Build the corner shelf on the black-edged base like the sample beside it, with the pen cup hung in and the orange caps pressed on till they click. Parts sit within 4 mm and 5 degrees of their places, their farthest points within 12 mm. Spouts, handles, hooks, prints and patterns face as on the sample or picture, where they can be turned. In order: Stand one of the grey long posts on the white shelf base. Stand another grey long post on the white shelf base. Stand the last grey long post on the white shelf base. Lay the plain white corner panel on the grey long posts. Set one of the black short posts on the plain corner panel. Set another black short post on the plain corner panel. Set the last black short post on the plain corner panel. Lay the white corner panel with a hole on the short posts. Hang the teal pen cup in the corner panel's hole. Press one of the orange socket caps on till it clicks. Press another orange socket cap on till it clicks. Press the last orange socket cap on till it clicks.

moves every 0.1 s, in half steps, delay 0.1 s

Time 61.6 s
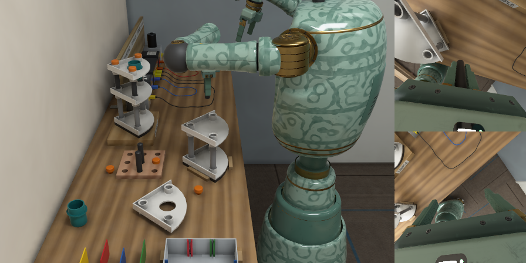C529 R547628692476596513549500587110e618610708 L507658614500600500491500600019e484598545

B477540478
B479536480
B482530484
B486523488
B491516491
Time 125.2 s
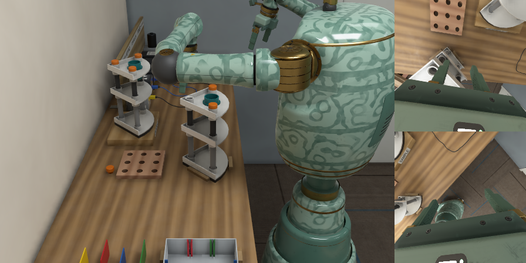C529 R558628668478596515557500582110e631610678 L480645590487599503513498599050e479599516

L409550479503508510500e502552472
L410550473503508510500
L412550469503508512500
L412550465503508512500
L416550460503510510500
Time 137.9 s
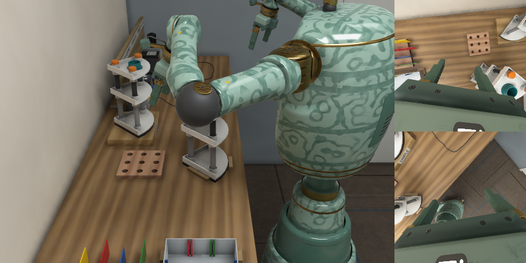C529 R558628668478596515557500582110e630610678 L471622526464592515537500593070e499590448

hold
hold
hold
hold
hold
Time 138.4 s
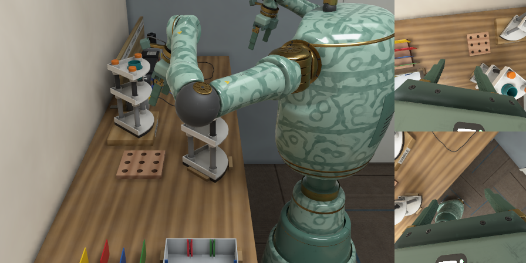C529 R558628668478596515557500582110e630610678 L470622526464592515537500593070e499590448

done
